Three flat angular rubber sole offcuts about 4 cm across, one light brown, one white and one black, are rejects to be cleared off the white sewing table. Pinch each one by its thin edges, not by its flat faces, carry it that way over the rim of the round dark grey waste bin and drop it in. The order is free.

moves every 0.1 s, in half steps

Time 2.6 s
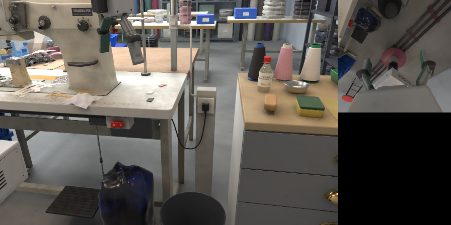C524 R471537415500600505566503425126e366421369

hold
B500505500
B500518500
B500534500
B500544500
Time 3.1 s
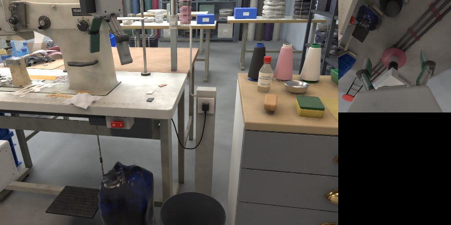C524 R462537416500600505566503425126e360421370

B499543500
B499532500
hold
hold
hold
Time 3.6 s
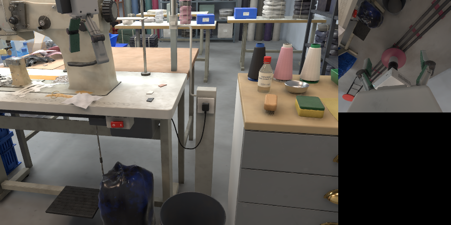C524 R452537418500600505566503425126e346421372

hold
hold
hold
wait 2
R500506500e500506500
R500518500e500518500
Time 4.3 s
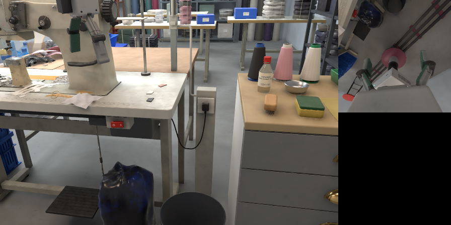C524 R452537418500600505566503425126e347421372

R500534500e500534500
R500550500e501546502
R500564500e505554503
R500566500e505556503
R500562500e504556502
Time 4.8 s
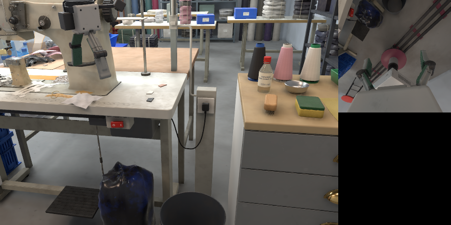C524 R452546418500600505566503425126e348429373

R500558500e501556502
R500556500e500556500
R500556500e500556500
R500556500e500556500
R500556500e500556500
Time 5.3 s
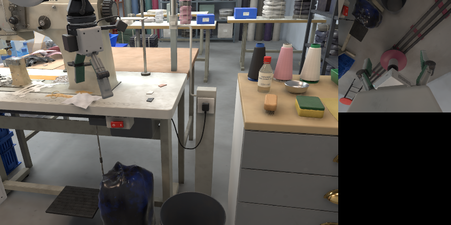C524 R452557418500600505566503425126e348441373

R500554500e499556498
R500554500e499556498
R500554500e500556500
R500556500e500556500
R500552500e499556498
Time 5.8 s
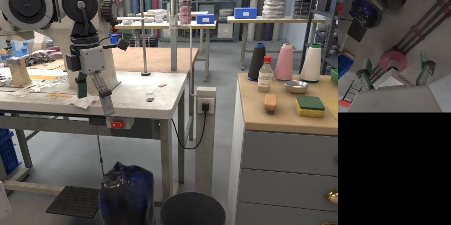C524 R452570418500600505566503425126e348452373

R500544500e493556498
R500530500e492544497
hold
hold
hold
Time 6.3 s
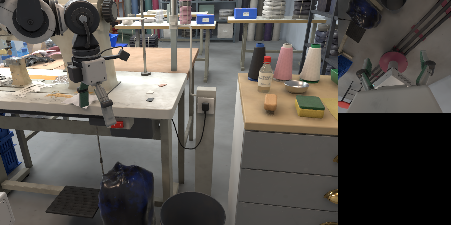C524 R452575418500600505566503425126e347460372

hold
R505502515502498499460
R509502535503496497460
R519504568505492493460
R526504594508488491460
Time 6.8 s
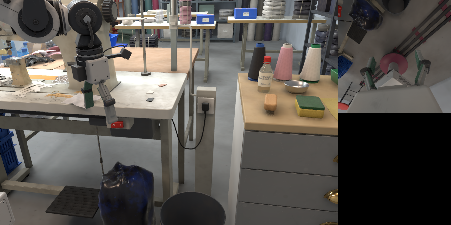C524 R453576424502600506568503427101e348460373

R533504617511484488460
R535504629514482485460
R538506636517478486468
R538508639518476484500
R538510639520476483500
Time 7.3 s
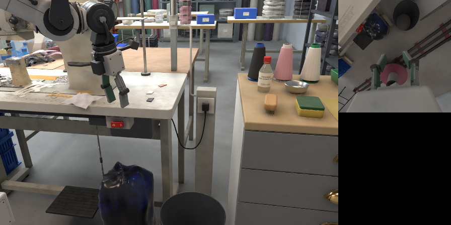C524 R461577450510598516578502437048e358461380

R538510639522476483500
R538512639522474483500
R538514639524474485500
R538518639525472483500
R537522637527472485500
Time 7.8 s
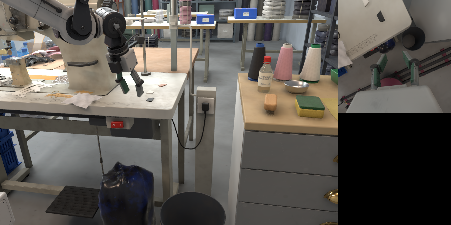C524 R469580478516593533588501452048e369464390

R537528637528472486500
R535534636528472486500
R534542632528472486500
R533548624528474489500
R529554607526476491500
